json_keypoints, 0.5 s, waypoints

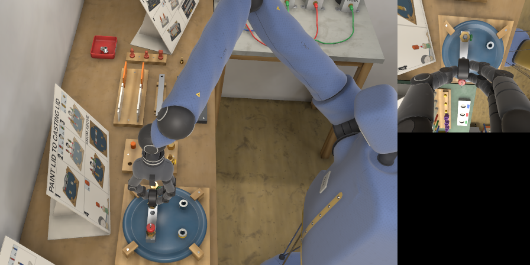R 655 99 185, 0 0 -100, -98 -18 0, 18, tips 0 -22 175, 15 18 178, -15 18 178. Base. Camera 467 826 1389, 6 -63 -77, -98 -19 7
{"arm": {"points": [654.2, 98.7, 304.6, 673.1, 102.5, 184.7, 636.2, 95.7, 184.5], "thumb": [0.0, -21.7, 175.5], "index": [15.2, 18.3, 177.6], "middle": [-15.2, 18.2, 177.6]}, "base": [0.0, 0.0, 0.000]}

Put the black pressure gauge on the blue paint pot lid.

{"arm": {"points": [654.8, 98.6, 265.1, 666.5, 101.1, 145.2, 643.9, 96.9, 145.1], "thumb": [0.0, 5.4, 162.6], "index": [15.2, -3.1, 168.8], "middle": [-15.2, -3.2, 168.8]}, "base": [0.1, -0.1, 0.000]}
